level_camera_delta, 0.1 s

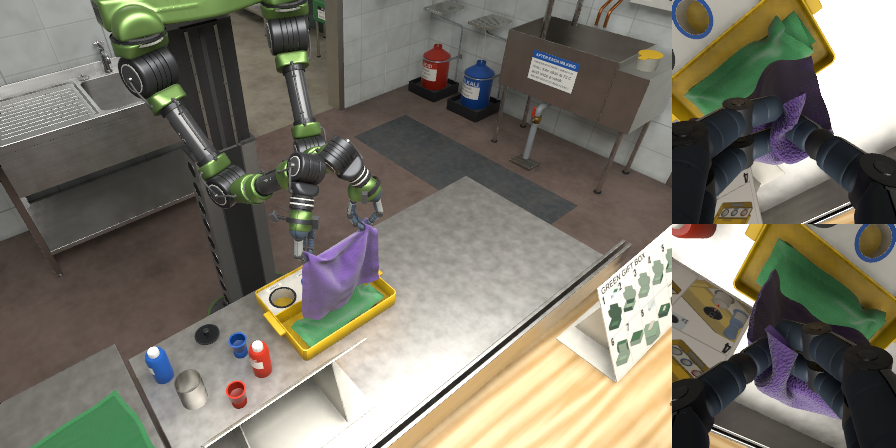R -106 872 890, 0 100 0, 23 0 97, 0, tips 0 -12 146, 12 3 147, -12 5 148. L 56 871 1012, 1 100 0, 100 -1 -6, 0, tips 0 8 145, 12 -9 146, -12 -8 146. Base. Camera 1216, -2 65 76, 100 3 0

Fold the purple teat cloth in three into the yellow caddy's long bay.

R500500500500500500500t500517493i500486493m500484492 L500500500500500500500t500485492i500511495m500511496 B500500500
